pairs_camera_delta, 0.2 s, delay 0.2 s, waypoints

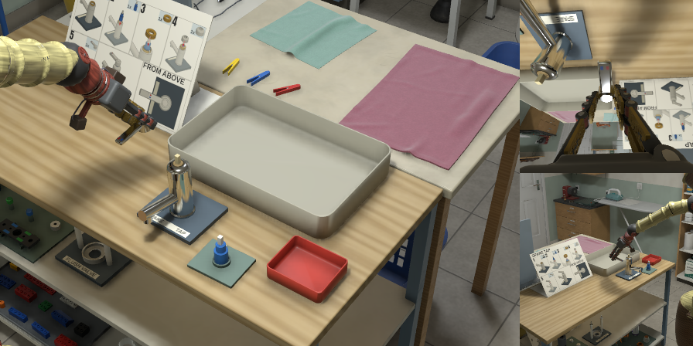R -250 -115 1832, 38 31 87, -79 -38 48, 33. Camera 1299, -1 -76 -66

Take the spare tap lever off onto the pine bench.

position x=-27 y=+11 z=+54 rotation rx=+2.0 ry=+0.5 rz=-0.6 grip=-33
